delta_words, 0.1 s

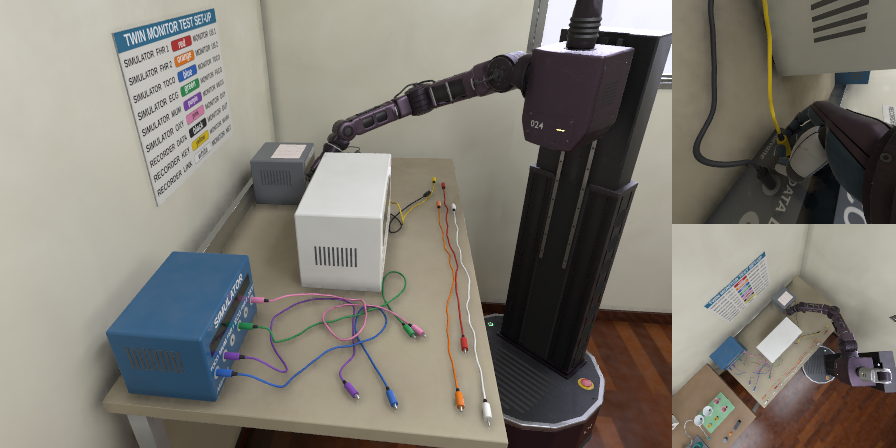R -94 621 1335, -53 80 27, -18 20 -96, 2, tips 16 29 90, 15 49 92, 5 38 53, -9 36 47, -18 35 42. Base. Camera 666, -2 49 87, 100 4 0

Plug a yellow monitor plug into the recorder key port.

R left 3 up 1 away 4 ccw 1 close 2t502518489i504480486m500500500r500500499l500500500 B500500500
